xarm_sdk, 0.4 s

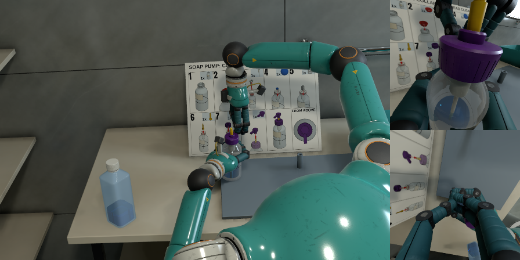R 589 -247 950, 1 0 -100, -94 33 -1, 0, tips 0 -4 145, 12 5 146, -12 4 147. L 594 -247 893, 44 -90 -9, -90 -44 0, 0, tips 0 8 142, 12 1 140, -12 -3 141. Base. Camera -578 674 1768, 73 -48 -48, -58 -81 -7
right.set_servo_cartesian([588.9, -247.3, 950.5, -179.5, 0.2, -109.1])
right.set_gripper_position(0)
right.move_thumb(0.0, -4.0, 144.8)
right.move_index(11.5, 4.9, 146.2)
right.move_middle(-11.5, 3.5, 146.5)
left.set_servo_cartesian([593.6, -247.1, 892.6, 179.7, -85.1, -63.7])
left.set_gripper_position(0)
left.move_thumb(0.0, 7.7, 142.0)
left.move_index(11.5, 1.4, 139.9)
left.move_middle(-11.5, -3.4, 141.4)
base.move(0.0, 0.0, 0.0)

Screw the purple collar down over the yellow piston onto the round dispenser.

right.set_servo_cartesian([588.2, -244.1, 949.9, -179.9, 0.3, -159.9])
right.move_thumb(0.0, -2.8, 143.7)
right.move_index(11.5, 4.6, 145.6)
right.move_middle(-11.5, 2.3, 145.7)
left.set_servo_cartesian([592.5, -249.4, 893.2, 182.4, -84.7, -66.5])
left.move_thumb(0.0, -4.1, 136.2)
left.move_index(11.5, 9.4, 135.9)
left.move_middle(-11.5, 1.9, 139.4)
base.move(0.0, 0.2, 0.0)
